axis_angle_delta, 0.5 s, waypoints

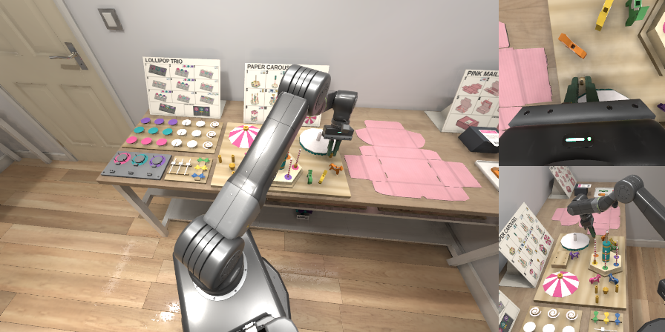R 309 -596 61, -30 15 -94, 47 88 0, 13. Camera -98 -33 685, 59 -24 -77, -38 -92 0

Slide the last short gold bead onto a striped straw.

position: -2.6 3.0 10.9; rotation: 0.01 0.01 1.00 24.4; gripper: 1.0
